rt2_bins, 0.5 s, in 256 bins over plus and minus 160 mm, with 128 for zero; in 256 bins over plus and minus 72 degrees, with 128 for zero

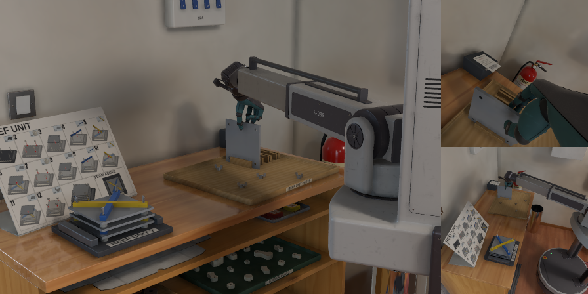R 680 -603 158, 16 -5 -99, -29 -96 0, 22, tips 15 29 122, 23 66 123, 6 66 123, -9 31 78, -18 32 70. Base. Camera -170 1301 627, 43 -87 -25, -90 -44 -1

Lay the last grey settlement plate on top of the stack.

0 128 128 120 128 128 128 210 128 132 128 129 122 127 128 126 128 128 128 128 128 128 128 128 128 128
